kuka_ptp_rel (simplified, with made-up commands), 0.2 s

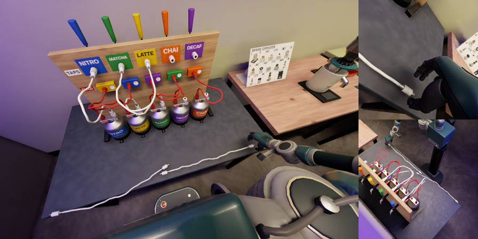R joints 78 106 -137 104 137 14 -65, 261 -525 51, 4 -19 -98, 100 0 4, 46, tips 15 16 125, 24 77 126, 6 77 125, -10 40 66, -21 39 59. Torso joints 732. Base. Head -16 56. Camera 118 -26 721, 54 -15 -83, -28 -96 0

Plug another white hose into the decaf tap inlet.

PTP_REL {A1 2.90, A2 -0.69, A3 -3.41, A4 -1.13, A5 -2.09, A6 0.36, A7 2.02}
GRIP(40.5)
SET_thumb({thumb_x 0.1, thumb_y 4.9, thumb_z 0.0})
SET_index({index_x 0.0, index_y -4.9, index_z 0.0})
SET_middle({middle_x -0.1, middle_y -5.4, middle_z 0.0})
